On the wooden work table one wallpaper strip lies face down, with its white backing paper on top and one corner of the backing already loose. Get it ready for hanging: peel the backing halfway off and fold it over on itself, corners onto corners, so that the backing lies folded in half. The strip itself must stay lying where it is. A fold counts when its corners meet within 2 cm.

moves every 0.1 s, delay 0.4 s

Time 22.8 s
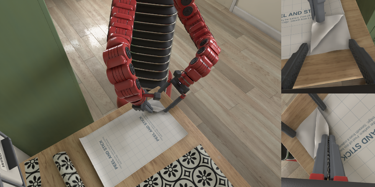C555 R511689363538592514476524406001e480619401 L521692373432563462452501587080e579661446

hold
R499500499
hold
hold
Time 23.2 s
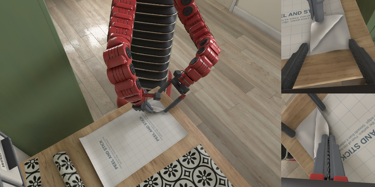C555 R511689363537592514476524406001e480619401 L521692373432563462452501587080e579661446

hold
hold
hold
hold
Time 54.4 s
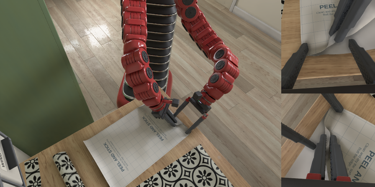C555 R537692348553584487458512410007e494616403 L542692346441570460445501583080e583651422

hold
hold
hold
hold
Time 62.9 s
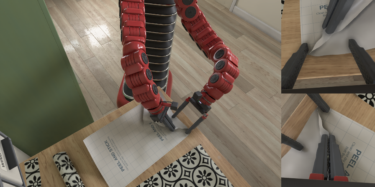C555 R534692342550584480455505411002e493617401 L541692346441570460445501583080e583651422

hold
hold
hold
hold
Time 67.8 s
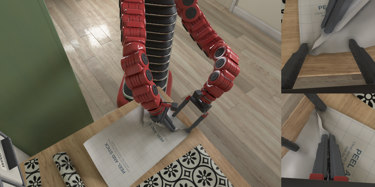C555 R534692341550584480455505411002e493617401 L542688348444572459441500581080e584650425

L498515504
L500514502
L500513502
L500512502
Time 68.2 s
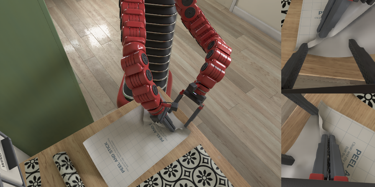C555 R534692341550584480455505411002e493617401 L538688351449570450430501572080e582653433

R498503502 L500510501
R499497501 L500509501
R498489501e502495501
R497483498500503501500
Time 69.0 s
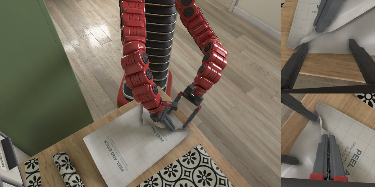C555 R534691342550584480455505411002e493616402 L538692352448568448429500571080e581656435

R499497500500501500500
R499498500
hold
hold
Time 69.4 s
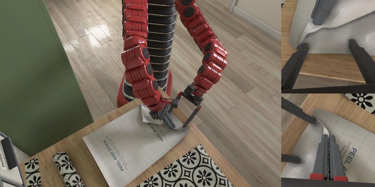C555 R533686341548585477450505413001e495613403 L538692352448568448429500571080e581656435

hold
hold
hold
hold
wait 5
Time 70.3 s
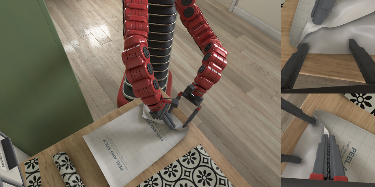C555 R533686341548585477450505414001e495612403 L538692352448568448429500571080e581656436

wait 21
R498501497500502500500
R496503495500505500500
R493505492499508500500
R491506490499510500500
R489506488499511501500
R486504486499512501500 L500509501502499498500
R486502485499511501500
R486502486499510501500
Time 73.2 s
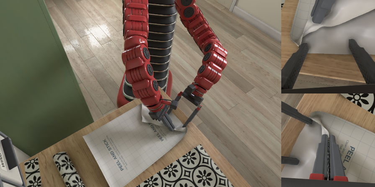C555 R532688339547584474444505417001e495612403 L538692352448568448429500571080e581656435

R489502490499508501500
R492502492499506501500
R494500493499505501500
hold
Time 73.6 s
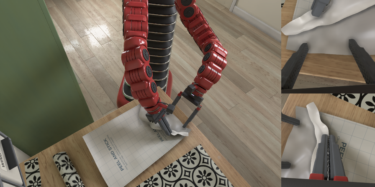C555 R528688335543585468435505424002e494611402 L538692352449568448429500570080e581656435

hold
hold
hold
hold
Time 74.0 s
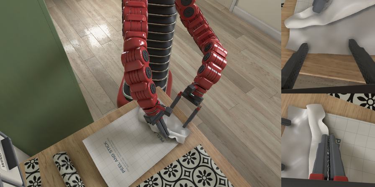C555 R526689333541585466431504428002e494610401 L538692352449568448429500570080e581656435

hold
hold
hold
hold
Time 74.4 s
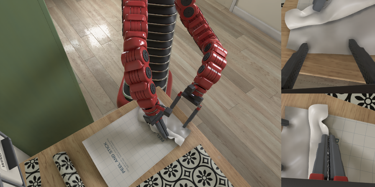C555 R526689333540585465430504428002e494610401 L538692352449568448429500570080e581656435

hold
hold
hold
hold
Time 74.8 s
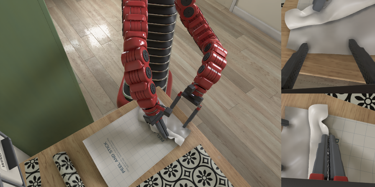C555 R526689333540585465430504428002e494610401 L538692352449568448429500570080e581656435

hold
hold
hold
hold
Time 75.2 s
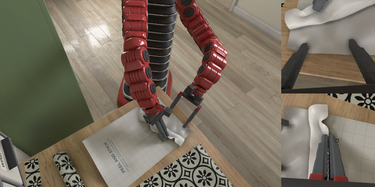C555 R526689333540585465430504428002e494610401 L538692352449568448429500570080e581656435

hold
hold
hold
hold
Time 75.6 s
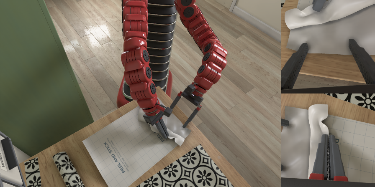C555 R526689333540585465430504428002e494610401 L538692352449568448429500570080e581656435

hold
hold
hold
hold
hold
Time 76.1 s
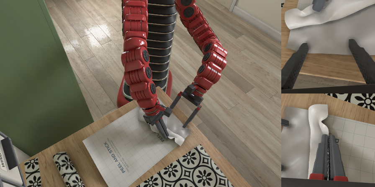C555 R526689333540585465430504428002e495610401 L538692352449568448429500570080e581656435

R498495499500502500500e501498502
R494490499500504500500
R489486497499507500500
R485484496499509500500
R481487495500512500500
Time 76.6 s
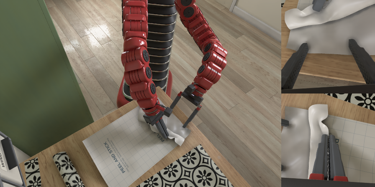C555 R526689333540585465430504429002e495610401 L538692352449568448429500570080e581656435

R478492494501513500500
R480494493500511500500
R485495494500508500500
R490497496
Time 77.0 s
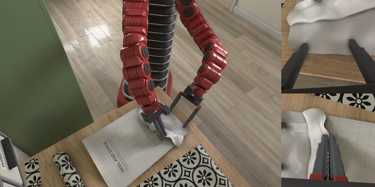C555 R522685332537585461424504435001e495604402 L538692352449568448429500570080e581656435

R494499498500503501500
hold
hold
hold
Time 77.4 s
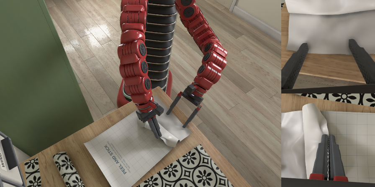C555 R517683330534584458418504443001e493602402 L538692352449568448429500570080e581656435

hold
hold
hold
hold
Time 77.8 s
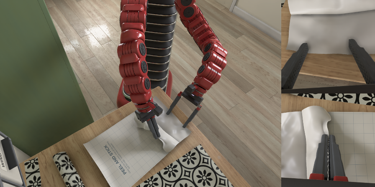C555 R516683329532585458417503444001e493601402 L538692352449568448429500570080e581656435

hold
hold
hold
hold
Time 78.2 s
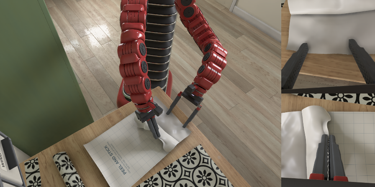C555 R516683329532585458417503444001e493601402 L538692352449568448429500570080e581656435

hold
hold
hold
hold
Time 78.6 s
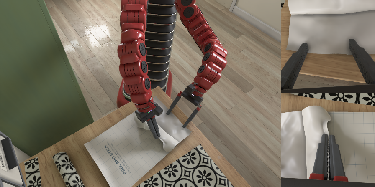C555 R516683329532585458417503444001e493601402 L538692352449568448429500570080e581656435

hold
hold
hold
hold
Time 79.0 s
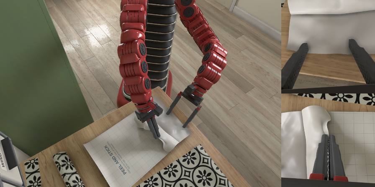C555 R516683329532585458417503444001e493601402 L538692352449568448429500570080e581656435

hold
hold
hold
hold
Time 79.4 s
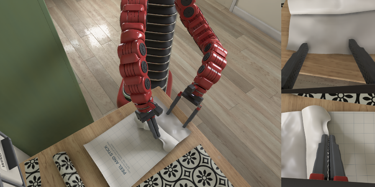C555 R516683329532585458417503444001e493601402 L538692352449568448429500570080e581656435

hold
hold
hold
hold
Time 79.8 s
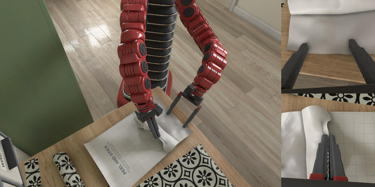C555 R516683329532585458417503444001e493601402 L538692352449568448429500570080e581656435

hold
hold
hold
hold
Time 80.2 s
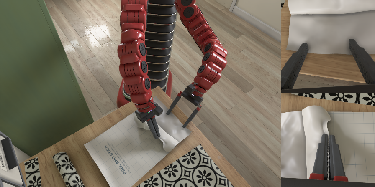C555 R516683329532585458417503444001e493601402 L538692352449568448429500570080e581656435

hold
hold
hold
hold
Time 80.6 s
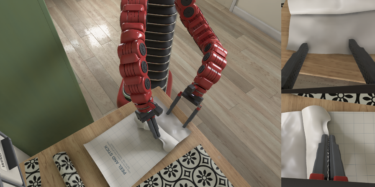C555 R516683329532585458417503444001e493601402 L538692352449568448429500570080e581656435

hold
hold
hold
hold
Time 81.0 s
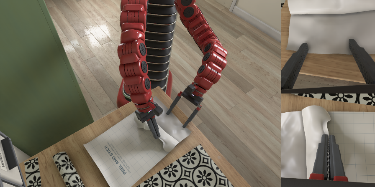C555 R516683329532585458417503444001e493601402 L538692352449568448429500570080e581656435

hold
hold
hold
hold
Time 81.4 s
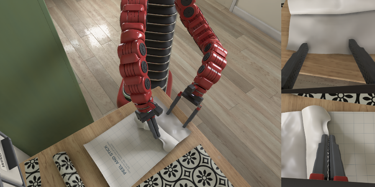C555 R516683329532585458417503444001e493601402 L538692352449568448429500570080e581656435

hold
hold
hold
hold
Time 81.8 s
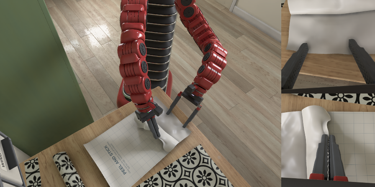C555 R516683329532585458417503444001e493601402 L538692352449568448429500570080e581656435

R502494504500498500500
R506488509500495500500e502492505
R511482515500492499500
R516480520501491499500
R519481524501490499500
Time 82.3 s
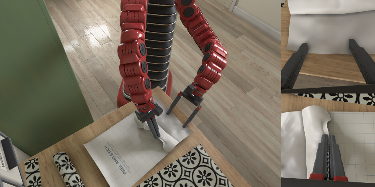C555 R516683330532585458417503444001e493601402 L538692352449568448429500570080e581656435

R520485527502490499500
R519490523501492499500
R515495518501494499500
R509499511
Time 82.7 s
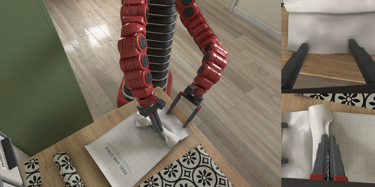C555 R521677335537584461423504437001e495595406 L538692352449568448429500570080e581656435

R504500506501498500500
hold
hold
hold
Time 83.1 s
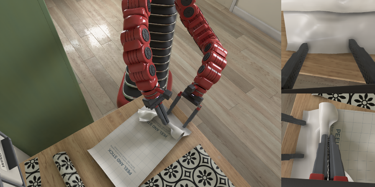C555 R526675341540584464427505431001e496592409 L538692352449568448429500570080e581656435

hold
hold
hold
R499499500
hold
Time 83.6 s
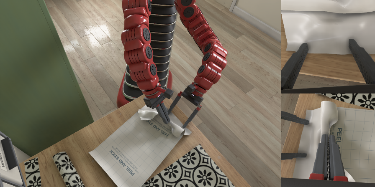C555 R526675342540584465428505431001e496592409 L538692352449568448429500570080e581656435

hold
hold
hold
hold
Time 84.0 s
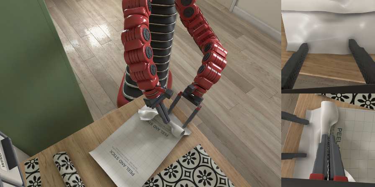C555 R526675342540584465428505431001e496591409 L538692352449568448429500570080e581656435

R499499501
R498499500
R494500495500501500500
R489502489500503500500
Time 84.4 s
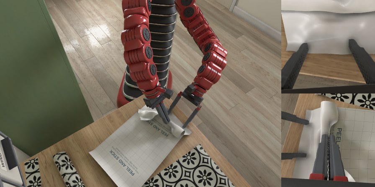C555 R526675342540584465428505431001e496591409 L538692352449568448429500570080e581656435

R483506481500505501500
R479511477499508501500
R478516474499510501500
R480518475499511501500
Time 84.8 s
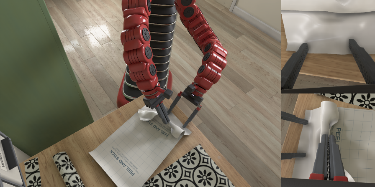C555 R525675341540584464427505432001e495592408 L538692352449568448429500570080e581656435

R484516479499509501500
R488514486499507500500
R494508492
R497504497499503500500
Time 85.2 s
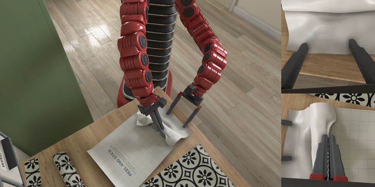C555 R519678334536585461422505438001e494595405 L538692352449568448429500570080e581656435

hold
hold
hold
hold
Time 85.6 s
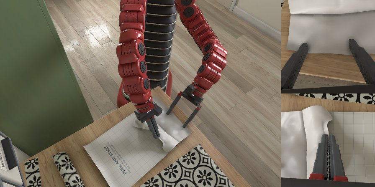C555 R516683329533585458418504443001e493601402 L538692352449568448429500570080e581656436

hold
hold
hold
hold
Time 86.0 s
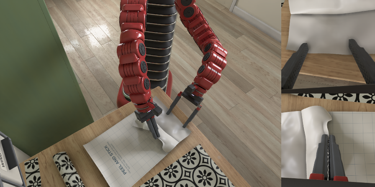C555 R516683329532585458417504444001e493601402 L538692352449568448429500570080e581656435

hold
hold
R499500500500500500534
hold
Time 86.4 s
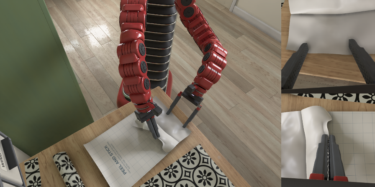C555 R516683329532585458417504444001e493601402 L538692352449568448429500570080e581656435

hold
hold
R500499500
hold
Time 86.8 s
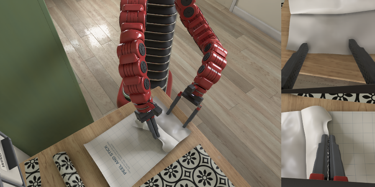C555 R516683329532585458417504444005e493601402 L538692352449568448429500570080e581656435

R500497500
R498487499e500496502
R497476498499499499500
R497469496496496497500
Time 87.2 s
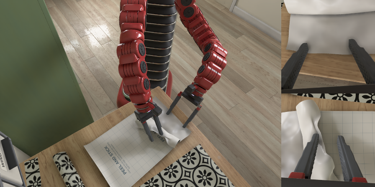C555 R516683329532585458417504444035e493601402 L538692352449568448429500570080e581656435

R497469494493491494500
R497473492490487491500
R496478491488485489500
R495481490487484488500
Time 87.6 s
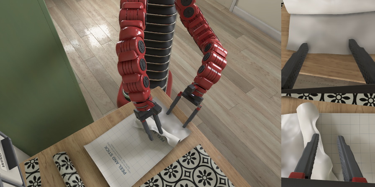C555 R515679329533584457417504444035e493600403 L538692352449568448429500570080e581656435

R497481491486484488500
R497481492486485489500
R498482493487486490500
R498487495490488492500
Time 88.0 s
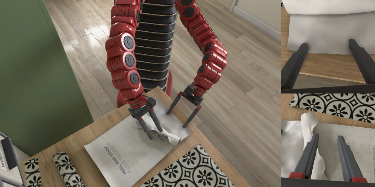C555 R514670326546576454426504433035e487597403 L538692352449568448429500570080e581656435

R499490496493491493500
R499494498496494495500
hold
hold
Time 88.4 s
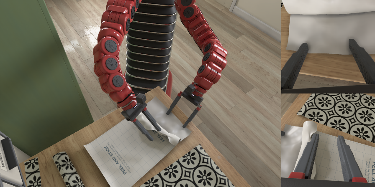C555 R513665324562563453438501421035e478603402 L538692352449568448429500570080e581656435

hold
hold
hold
R500503500e500507501 Le501501498
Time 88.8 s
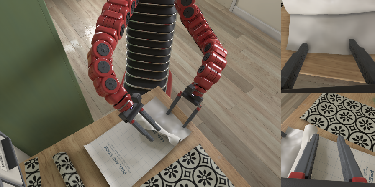C555 R513663323568557454444500417035e473606401 L538692352449568448429500570080e581656435

R500508500e500511501 L500508501e502504497
R500513501e500516501 Le502507496
R500517500e500519501 Le502511496
R500521500e500522500 Le502513495
R500524500e500524500 Le503515494
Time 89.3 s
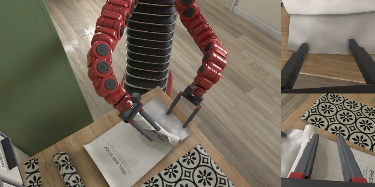C555 R513663323568557454444500417035e473607401 L538692352449568448429500570080e581656435

R499525500e500525500 Le503516493
R499525500e500526500 Le502516493
R500523500e500524500 Le502515494
R500521500e500522500 L500509501e501513494
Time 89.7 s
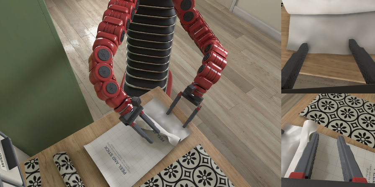C555 R513670323568557454444501417035e473615401 L538692352449568448429500570080e583659434

R500517501e500518500 Le501511495
R500512501
R500507500
hold
